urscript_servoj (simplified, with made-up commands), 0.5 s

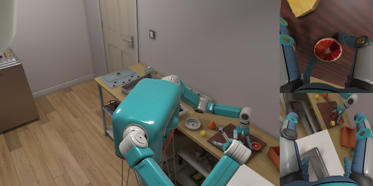R joints 59 44 -22 106 105 -85 67, 426 -96 410, -4 77 -64, 100 3 -4, 126, tips 0 -73 123, 72 0 123, 0 72 123, -72 0 123. L joints 31 32 -11 76 38 -99 56, 504 376 48, 3 -5 -100, -70 -71 1, 70, tips 0 41 123, 93 0 111, 0 -42 123, -93 0 111. Torso joints 524. Base. Camera 363 -915 1172, -34 77 -54, 92 39 -3
right: servoj([1.0241, 0.7646, -0.3871, 1.8532, 1.8261, -1.4775, 1.1724])
right: rq_move(0)
right: set_thumb([0.000, -0.073, 0.123])
right: set_index([0.072, 0.000, 0.123])
right: set_middle([0.000, 0.072, 0.123])
right: set_ring([-0.072, 0.000, 0.123])
left: servoj([0.5403, 0.5530, -0.1913, 1.3203, 0.6689, -1.7205, 0.9848])
left: rq_move(114)
left: set_thumb([0.000, 0.041, 0.123])
left: set_index([0.093, 0.000, 0.111])
left: set_middle([0.000, -0.042, 0.123])
left: set_ring([-0.093, 0.000, 0.111])
set_torso([0.524])
set_base([0.000, 0.000, 0.0000])

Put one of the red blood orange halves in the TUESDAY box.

left: servoj([0.5387, 0.5482, -0.1954, 1.3084, 0.6633, -1.7055, 0.9807])
left: rq_move(129)
left: set_thumb([0.000, 0.037, 0.123])
left: set_index([0.096, 0.000, 0.108])
left: set_middle([0.000, -0.037, 0.123])
left: set_ring([-0.096, 0.000, 0.108])
set_base([0.000, 0.000, 0.0004])
